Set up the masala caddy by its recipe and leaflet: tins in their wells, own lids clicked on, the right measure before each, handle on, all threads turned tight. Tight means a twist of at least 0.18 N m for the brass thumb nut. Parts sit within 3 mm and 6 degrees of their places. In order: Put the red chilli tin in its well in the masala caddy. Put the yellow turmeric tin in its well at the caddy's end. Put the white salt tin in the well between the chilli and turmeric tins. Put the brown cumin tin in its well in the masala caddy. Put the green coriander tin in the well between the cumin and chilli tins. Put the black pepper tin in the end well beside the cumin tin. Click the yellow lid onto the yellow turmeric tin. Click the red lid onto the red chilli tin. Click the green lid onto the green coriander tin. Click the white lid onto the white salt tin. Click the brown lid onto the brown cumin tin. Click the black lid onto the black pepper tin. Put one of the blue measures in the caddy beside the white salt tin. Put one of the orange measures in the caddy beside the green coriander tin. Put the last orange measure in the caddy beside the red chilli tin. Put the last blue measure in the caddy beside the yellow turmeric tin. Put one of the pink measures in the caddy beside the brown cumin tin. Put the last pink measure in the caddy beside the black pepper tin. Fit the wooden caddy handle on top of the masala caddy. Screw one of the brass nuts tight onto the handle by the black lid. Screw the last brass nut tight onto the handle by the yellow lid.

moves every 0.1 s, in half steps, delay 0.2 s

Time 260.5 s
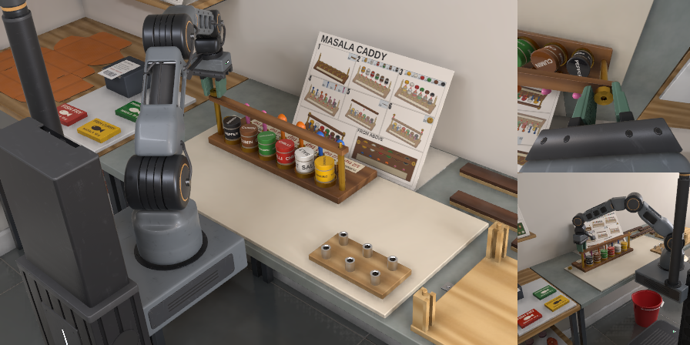C533 R450731710501600499409501542028e438655631

R500500500502568501500
R500500500500598500500
R500500500502606501500
R500500500502606501500
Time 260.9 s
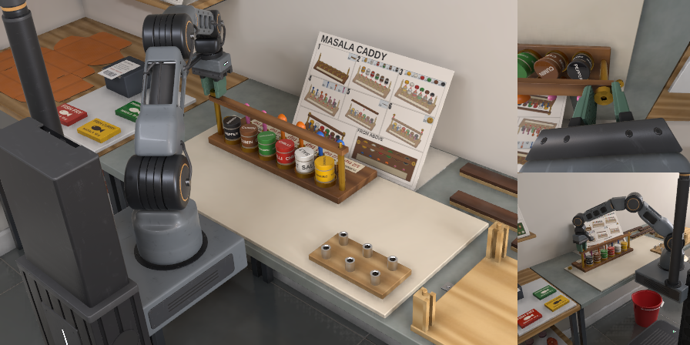C533 R450731710501600500436501577027e438655631

R500500500502608501500
R500500500502606501500
R500500500502608501500
R500500500502606501500
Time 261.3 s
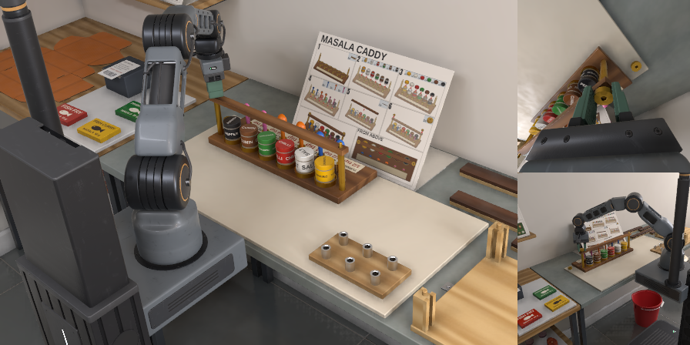C533 R450731710501600499503501600027e438655631

R500500500502604501500
R500500500502608501500
R500500500502606501500
R500500500502608501500
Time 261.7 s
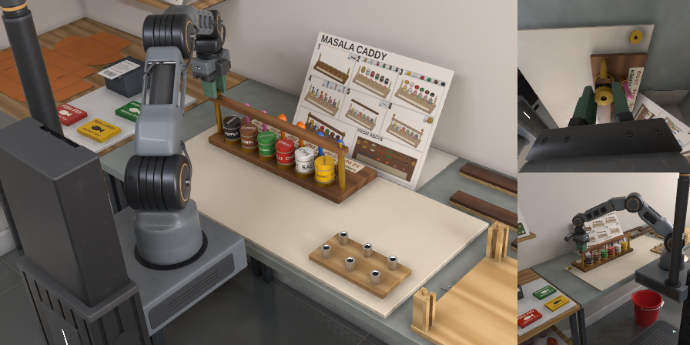C533 R450731710501600499575500567027e438655631

R500500500502606501500
R500500500500606500500
R500500500500608500500
R500500500502608501500
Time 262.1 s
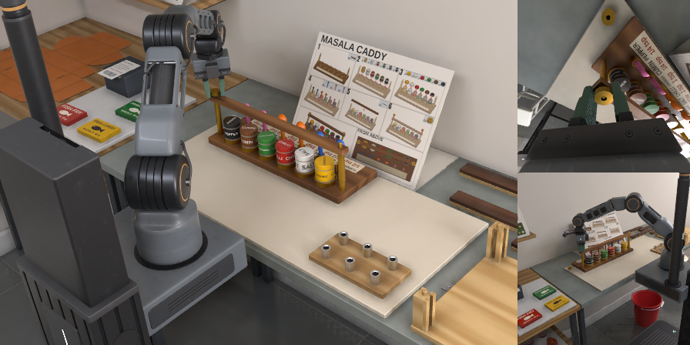C533 R450731710501600500600499491027e438655631

R500500500502608501500
R500500500502606501500
R500500500502606501500
R500500500502608501500
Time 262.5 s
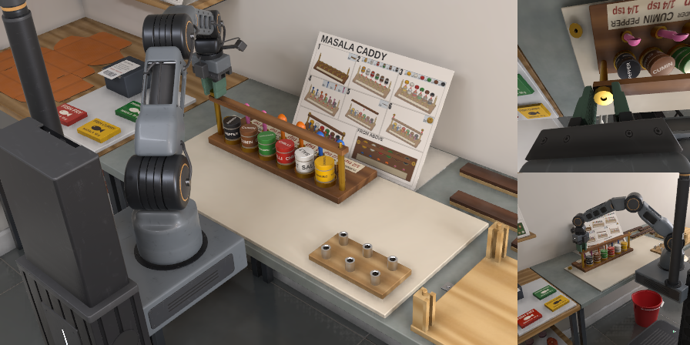C533 R450732710501600500552499415027e438655631

R500500500502608501500
R500500500502608501500
R500500500502606501500
R500500500502608501500
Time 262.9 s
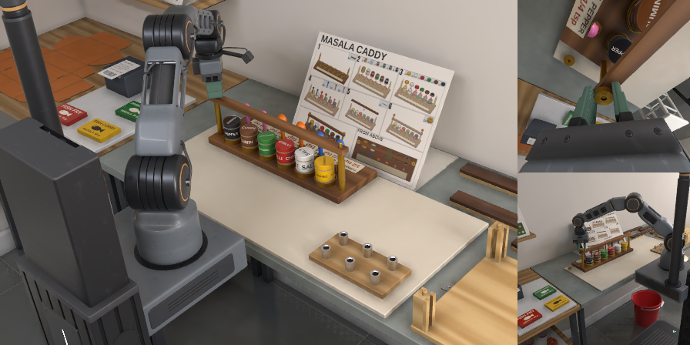C533 R450732710501600499473499404027e438655631

R500500500502606501500
R500500500502606501500
R500500500502606501500
R500500500500582500500
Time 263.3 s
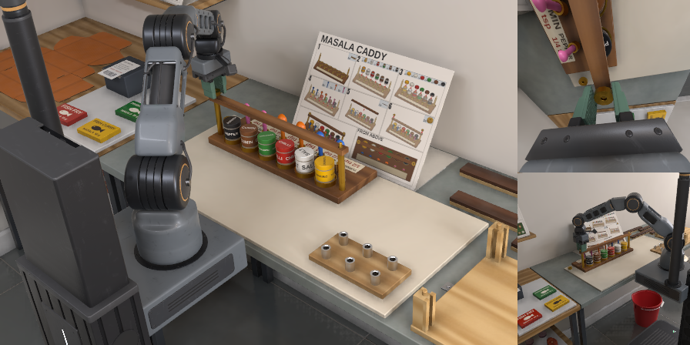C533 R450732710500600499411500455027e438655631

R500500500500540500500
hold
hold
R500500500500500500510
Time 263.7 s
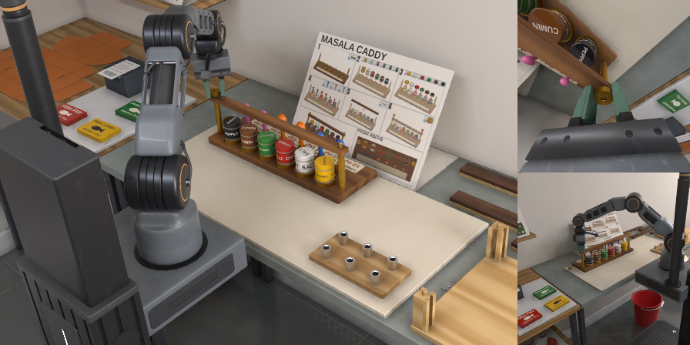C533 R450732710500600500400500490027e438655631

R500500500500500500507
hold
hold
R500500500500492500500
R500500500500454500500
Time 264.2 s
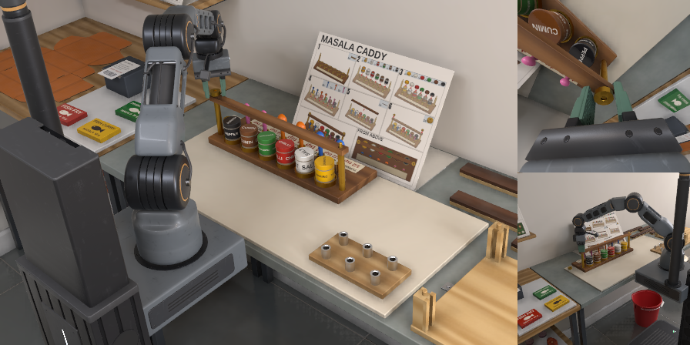C533 R450732710500600500400500490037e438655631

R500500500500414500500
R500498500501396498500
R500498500501392498500
R500500500500394500500
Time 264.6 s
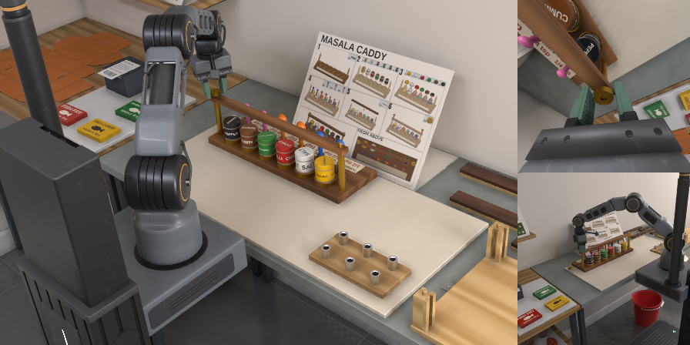C533 R450732710500600500414500449034e438655631

R501502498500394500500
R501500498498394499500
R500498500498392499500
R499500502500394500500
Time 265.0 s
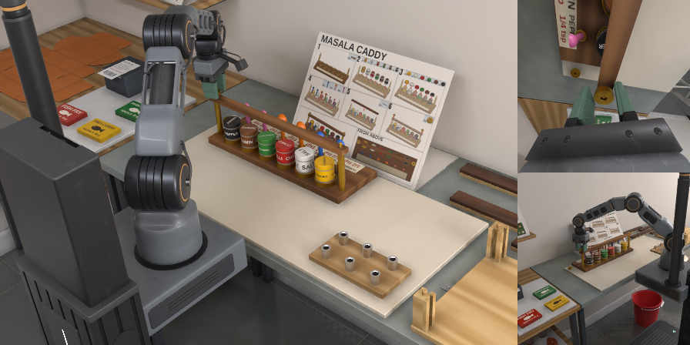C533 R451732710501600500490500400034e438655631

R500500500500394500500
R501500498500394500500
R500500500500392500500
R500500500500394500500
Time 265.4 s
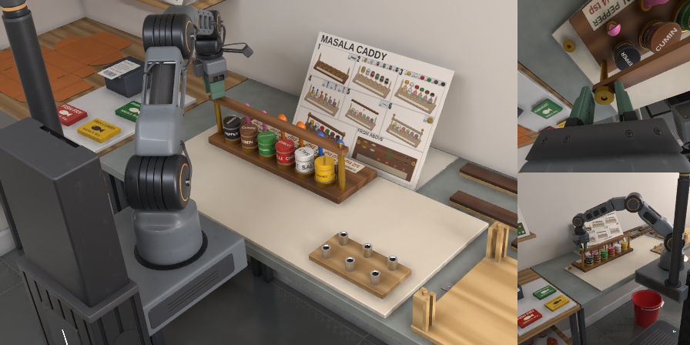C533 R450731710500600500558500419034e438655631

R500500500498394499500
R500500500499394497500
R500500500500392500500
R501500498500394500500
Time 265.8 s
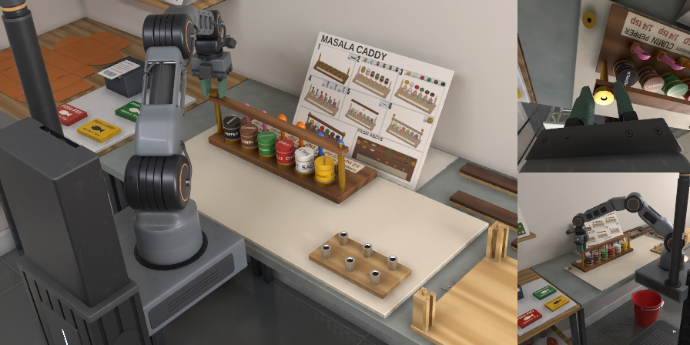C533 R450732710501600499599499487034e438655631

R501500498500394500500
R500498500500394500500
R500500500500394500500
R500500500501394498500
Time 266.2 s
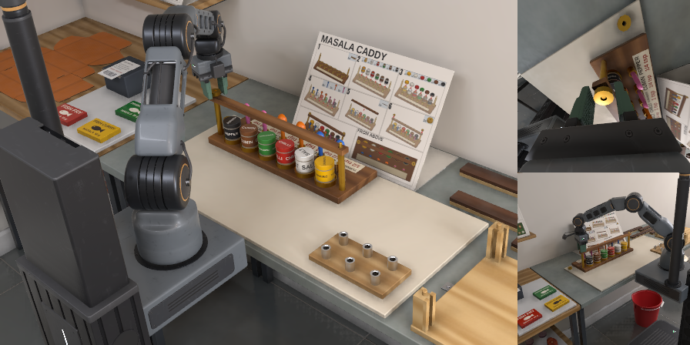C533 R450732710500600500577500564034e438655631

R500500500501392498500
R500500500500394500500
R500500500498394499500
R500500500498394499500
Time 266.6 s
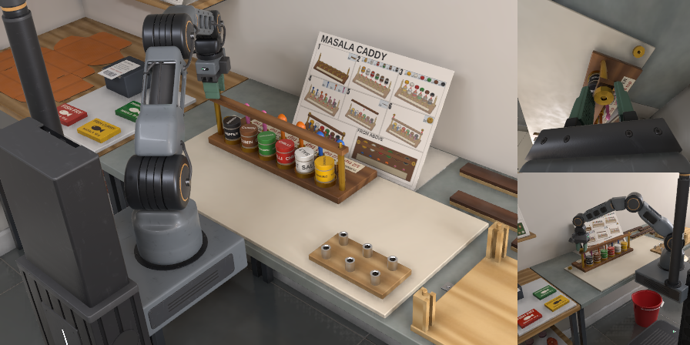C533 R450732710500600500505500600034e438655631

R500500500500394500500
R500500500500394500500
R500500500500402500500
R500500500500440500500
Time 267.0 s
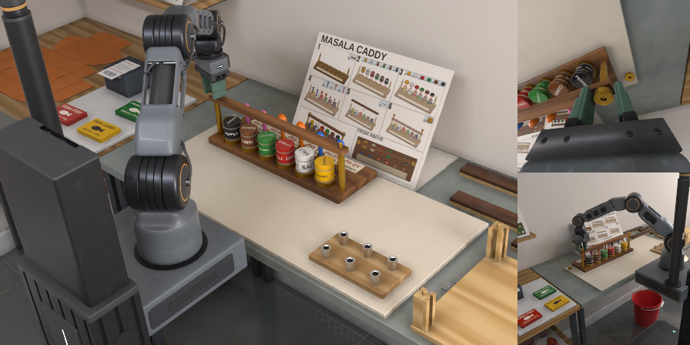C533 R450732710500600499423501564034e438655631

R500500500500478500500
hold
hold
R500498500500502500466
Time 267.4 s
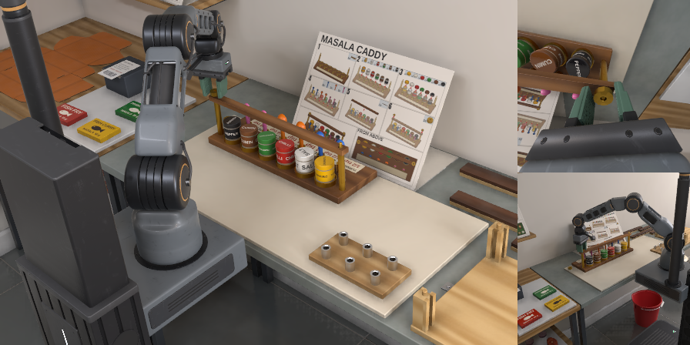C533 R450732710501600499409501541034e438655631

hold
R503500499
hold
R500500500502506501500
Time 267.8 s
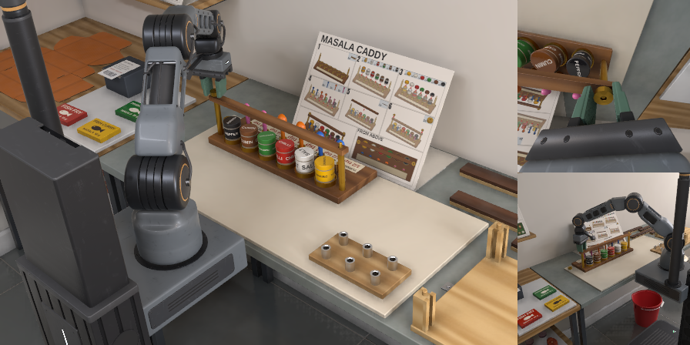C533 R450731710501600499409501542028e438655631

R500500500502542501500
R500500500500580500500
R500500500500596500500
R500500500500602500500
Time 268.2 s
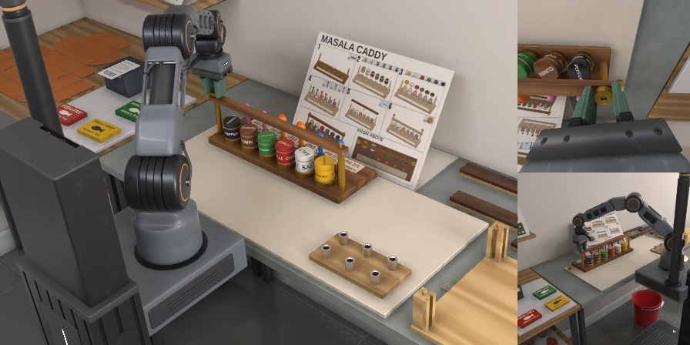C533 R450731710501600500434501575027e438655631

R500500500500600500500
R500500500502600501500
R500500500502600501500
R500500500502600501500
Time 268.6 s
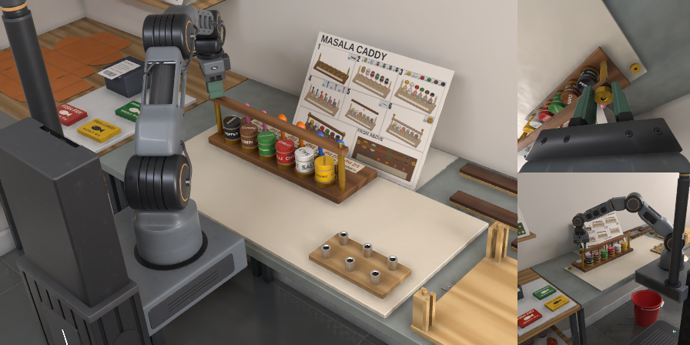C533 R450732710501600500504500600027e438655631

R500500500502602501500
R500500500502600501500
R500500500502600501500
R500500500500598500500
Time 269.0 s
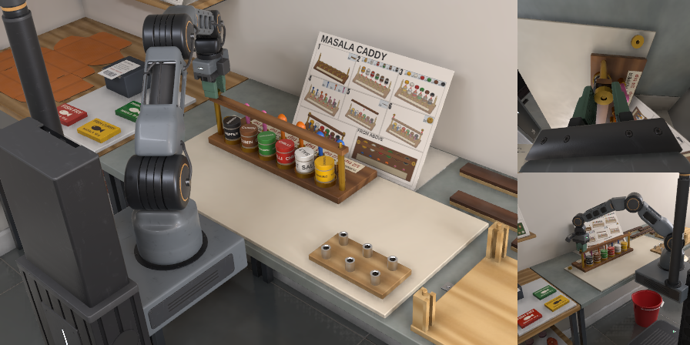C533 R450732710501600500566500575027e438655631

R500500500500584500500
R500500500500570500500
R500500500500564500500
R500500500500562500500
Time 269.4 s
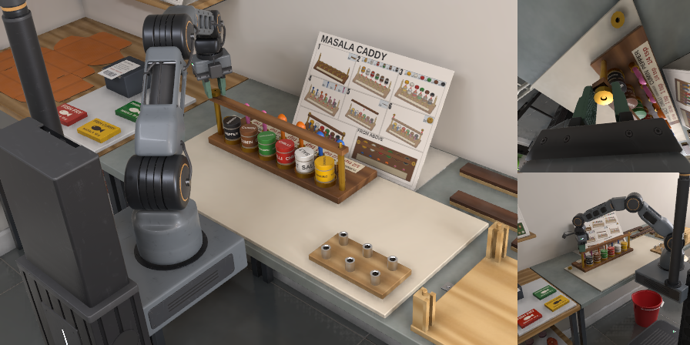C533 R450732710501600500599499514027e438655631

R500500500502540501500
hold
R501500498500504500500
hold
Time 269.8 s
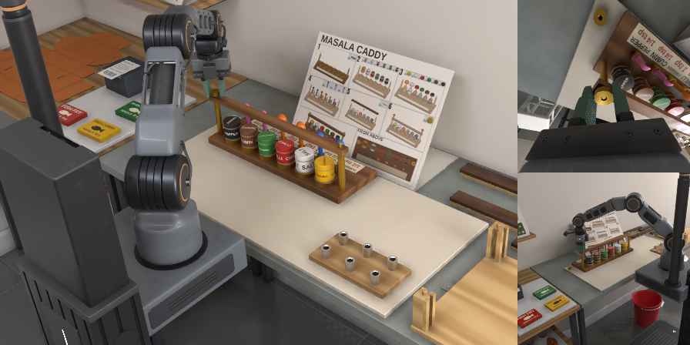C533 R450732710500600500600500492028e438655631

R498500499500502500511
hold
hold
R500500500
hold
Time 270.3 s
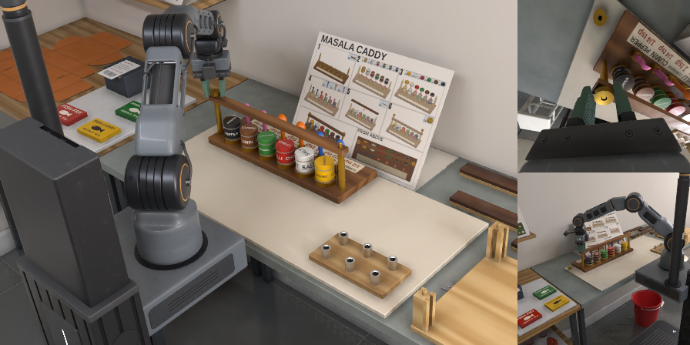C533 R450732710500600500600500492039e438655631

hold
hold
R501478503
R504458512500496500500
R505460538500476500500
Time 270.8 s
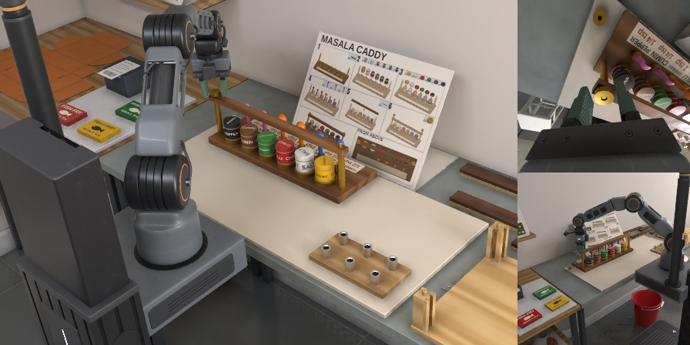C533 R451728711501600500600499492039e438654631

R510478563498454499500
R510500570498442499500
R510520566500438500500
R508544555502438501500
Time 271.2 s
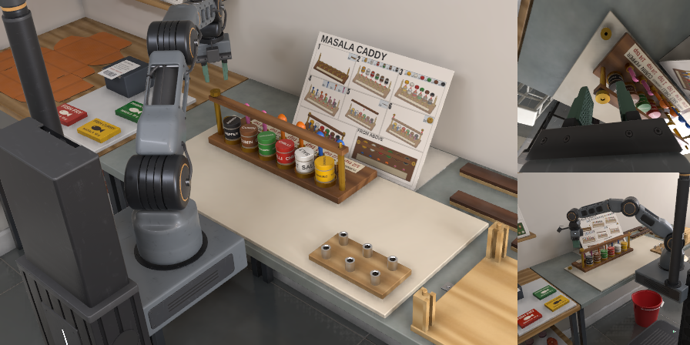C533 R452724722501600499598499521039e440665639

R506566543500438500500
R505578528501440498500
R504584519501440498500
R504586512500442500500
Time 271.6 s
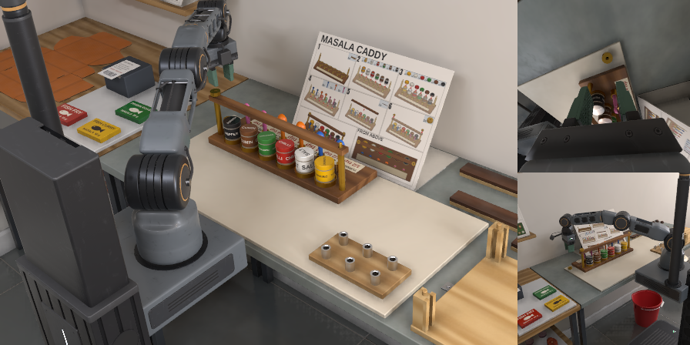C533 R454737732501600499577500563039e441685648

R502584508500446500500
R502566504502458501500
R502542501502472501500
R500520500501486498500
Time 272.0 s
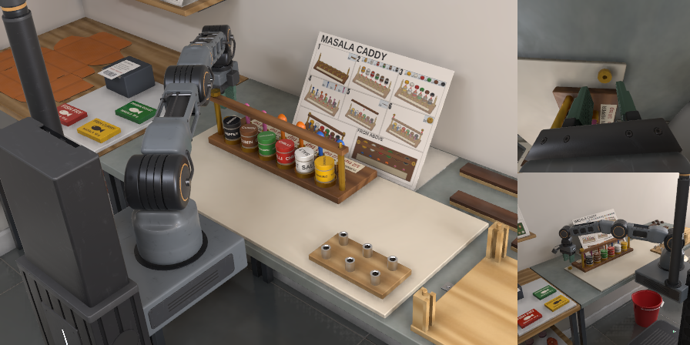C533 R454755734500600499547500588039e441695651

hold
R500500500500500500500
hold
R500500500
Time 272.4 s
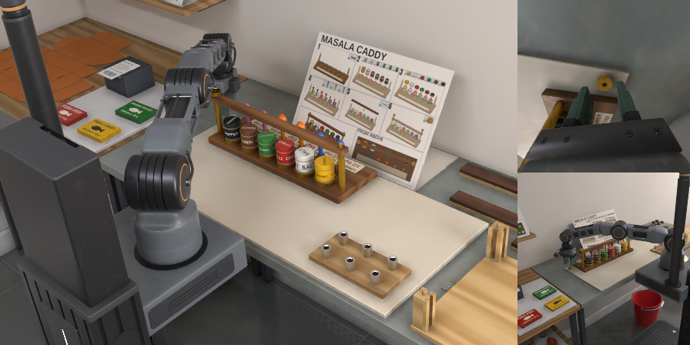C533 R454757734501600500541500591039e441696651

hold
hold
hold
R503520499
R503540499500498500500
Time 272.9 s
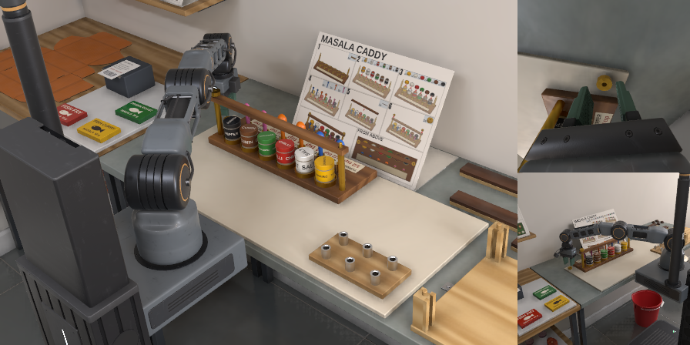C533 R454757734501600500541500591039e441696651

R503544499
R502532501
R500518500
hold
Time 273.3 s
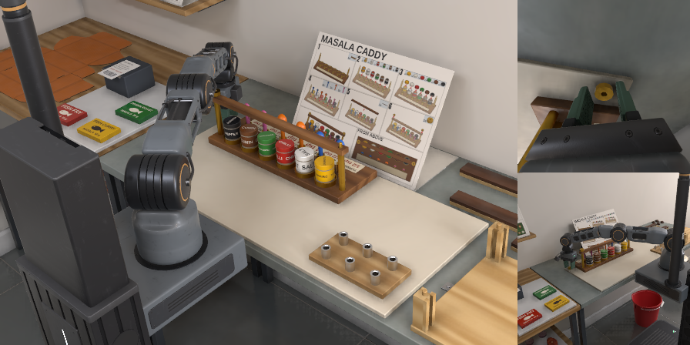C533 R455766734501600500540500592039e442701651

hold
hold
R500500500500500500461
hold
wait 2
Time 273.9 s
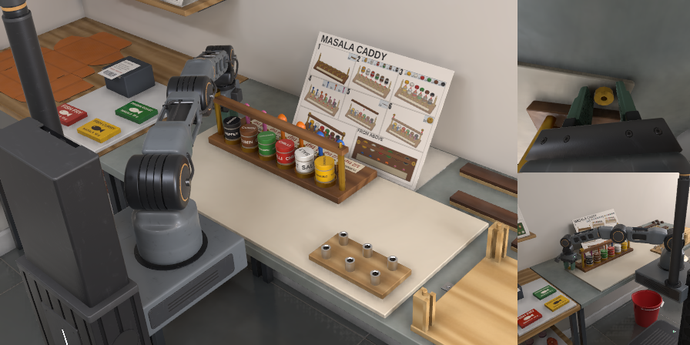C533 R455766734501600500540500592039e442701651

hold
hold
R501496498
R501474498
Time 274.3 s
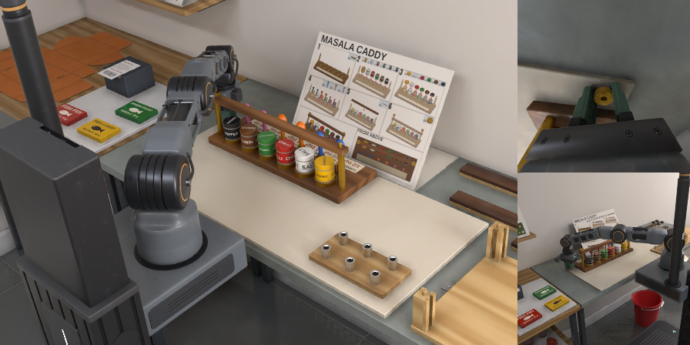C533 R455766734501600500540500592027e442701651

R501446498
R503418495
R509404487
R522408469500494500500
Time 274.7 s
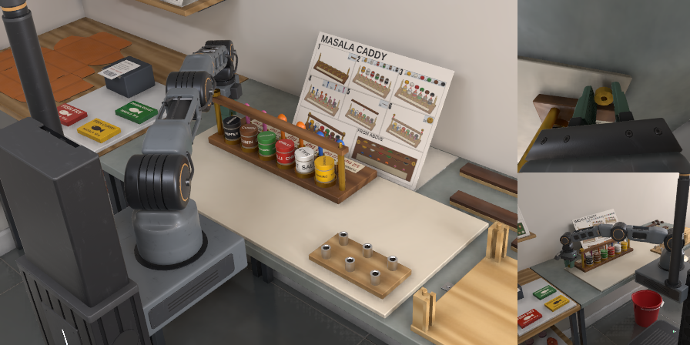C533 R455758733501600500540500592027e442693650

R535418453500488500500
R544428440500484500500
R548438434500482500500
R553450427497480501500
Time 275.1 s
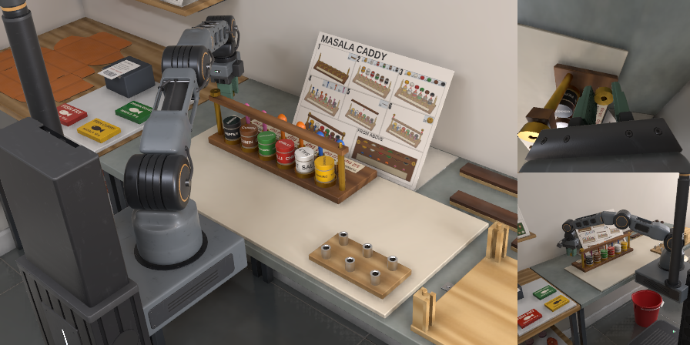C533 R462737724501600501533499594027e444671642

R556458422497480501500
R556466422500482500500
R559472419498482499500
R560480417498484499500
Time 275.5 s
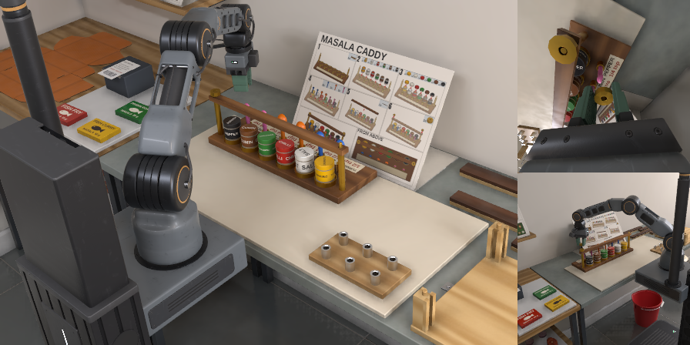C533 R474727707500600501519499598027e448655629

R563484417500486500500
R563486417500486500500
R561490418498486499500
R560494417498488499500
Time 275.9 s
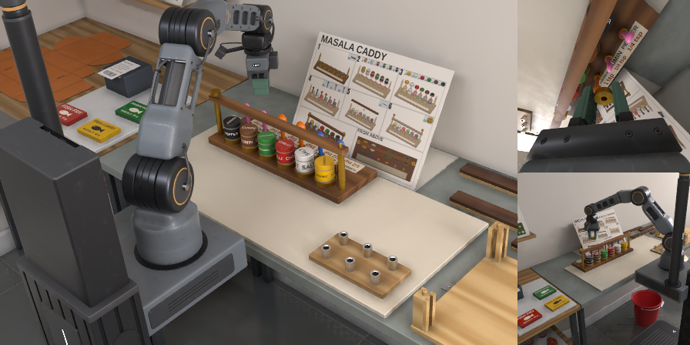C533 R487723688500600501507499600027e451646617

R561496416498486499500
R563496417498484499500
R563496417498484499500
R561494416500486500500
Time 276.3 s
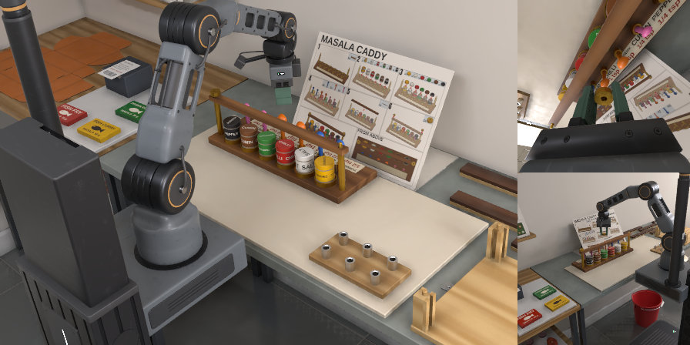C533 R499722672500600500497500600027e454641607

R561494416500486500500
R561496418498484499500
R561496418498484499500
R560496417498484499500
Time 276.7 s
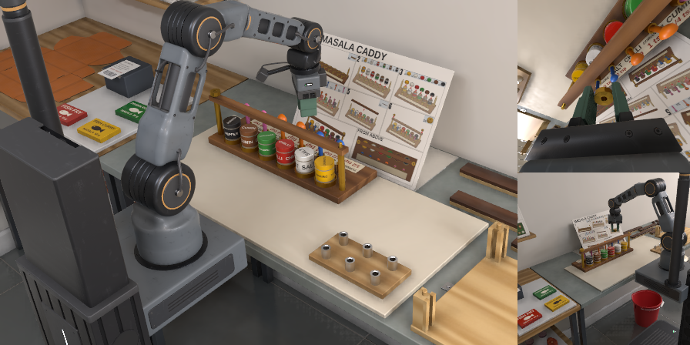C533 R513721653500600500486500599027e457638598

R556498422498486499500
R540508445498490499500
R526516467500494500500
R512512486
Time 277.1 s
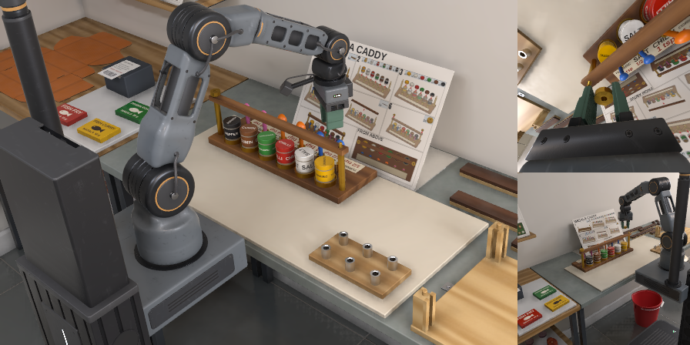C533 R526722635500600500474500596027e460638593

hold
hold
hold
hold
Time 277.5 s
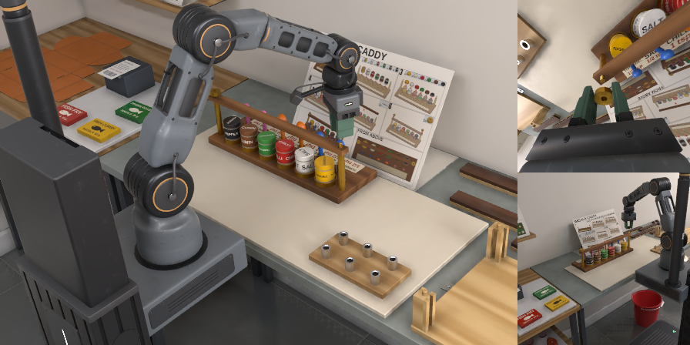C533 R527723633500600500473500596027e461639593

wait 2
R493506495
R490512493
R493516495
R498518499
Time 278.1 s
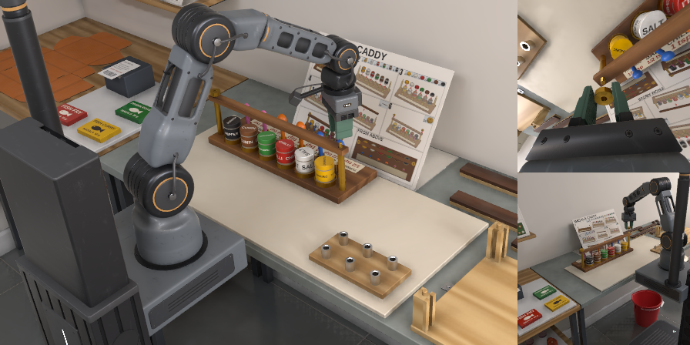C533 R526725632500600500473500596027e461638593

R500520500
R500518500
R500516500
R500514500
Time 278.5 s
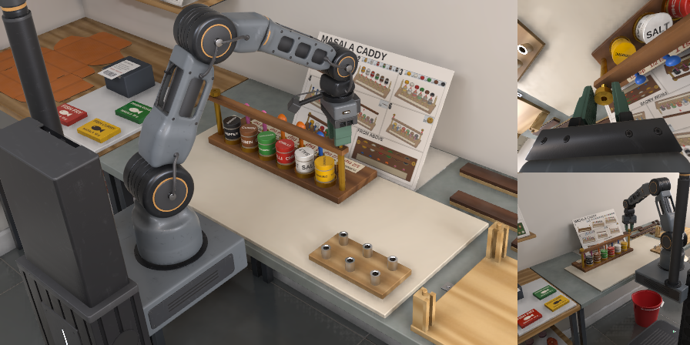C533 R526729632500600500473500596027e462639593

R500510500
hold
hold
R500504500500546500500
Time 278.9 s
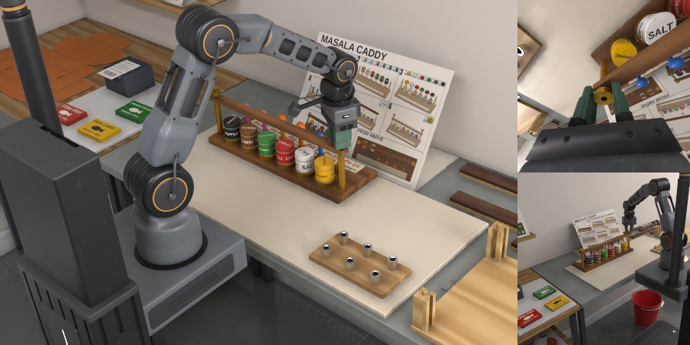C533 R526730632500600500473500596027e463640594

R500504500500592500500
R500504500500606500500
R501504498500608500500
R499504497502608501500
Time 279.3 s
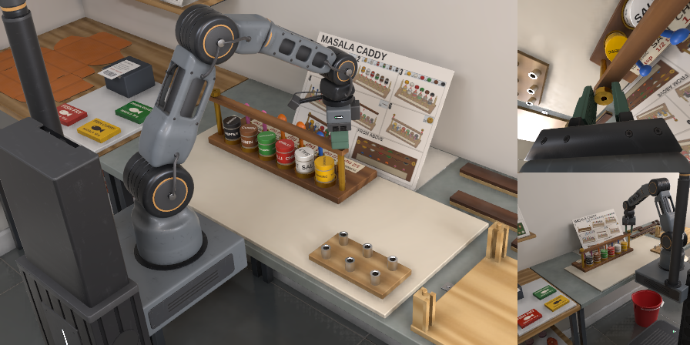C533 R526730632501600500526500597027e463640594

R499504497502608501500
R499502497502608501500
R499502497502610501500
R499502497502608501500
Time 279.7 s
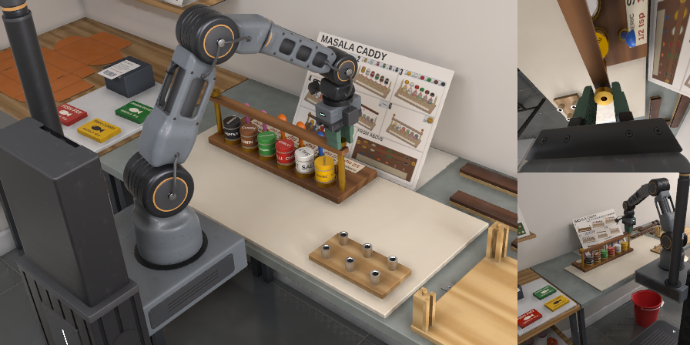C533 R526730633500600500593500537027e463640594

R498502496500608500500
R498502496500606500500
R498502496502608501500
R497502498502608501500
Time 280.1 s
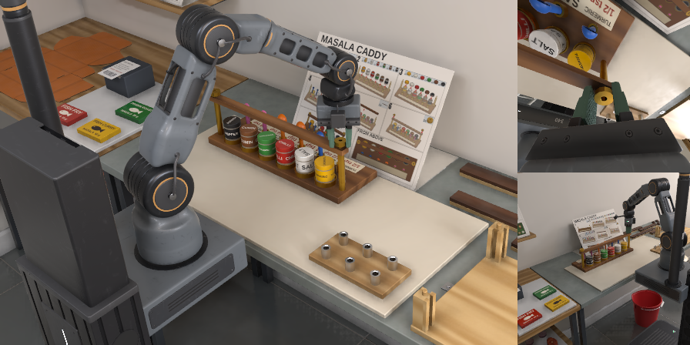C533 R526730633501600500594499466027e463640594

R497502498502608501500
R495502497501606503500
R495502497501608503500
R495502497502610501500
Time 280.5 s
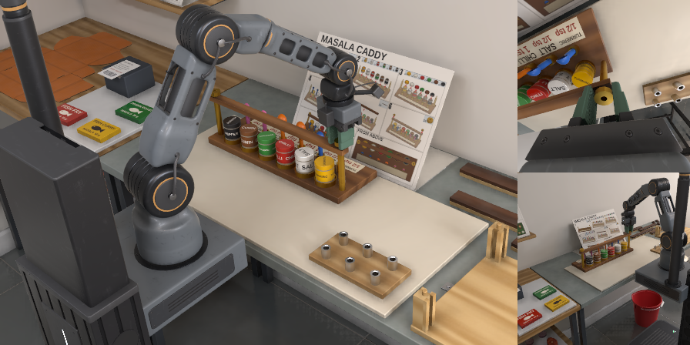C533 R526731632501600500540499408027e463640594

R497502498503610502500
R496502499503608502500
R496502499502610501500
R496502499502606501500
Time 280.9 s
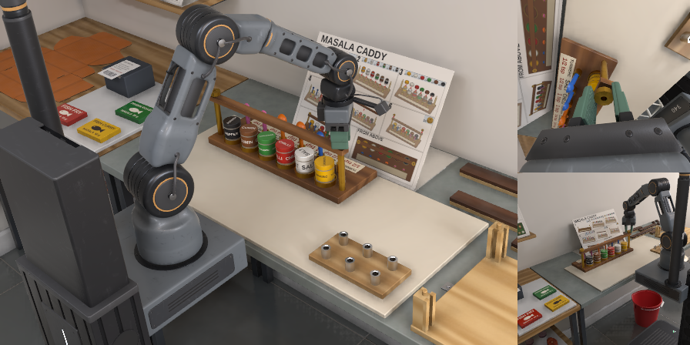C533 R526731632501600499449500414027e463640594

R496502499503606502500
R496502499504608501500
R497500501502610501500
R497500501502610501500
